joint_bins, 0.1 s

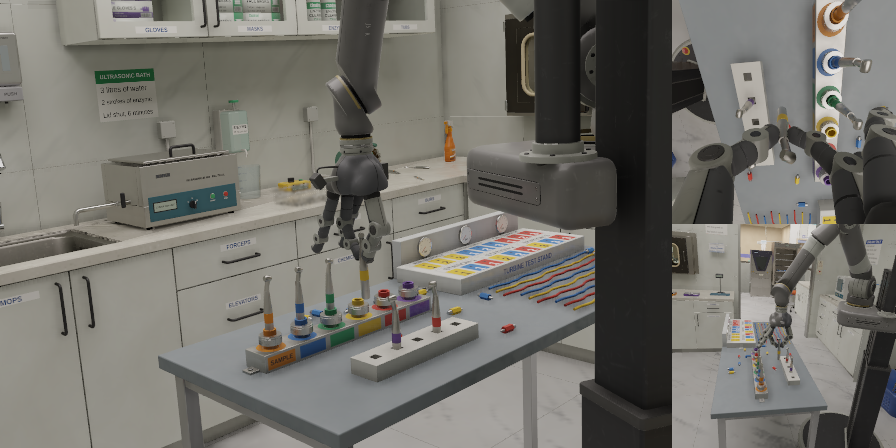R joints -62 37 -35 122 31 38 -30, 437 235 1020, 0 0 -100, 96 29 0, 6, tips 0 -16 175, 30 103 173, 0 13 177, -30 99 174. Torso joints 941. Base. Camera -856 693 1338, 94 -30 -19, -31 -95 -6

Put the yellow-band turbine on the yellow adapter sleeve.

133 136 123 118 131 136 143 0 128 128 128 128 128 128 128 128 128 128 128 128 128 128 128 128
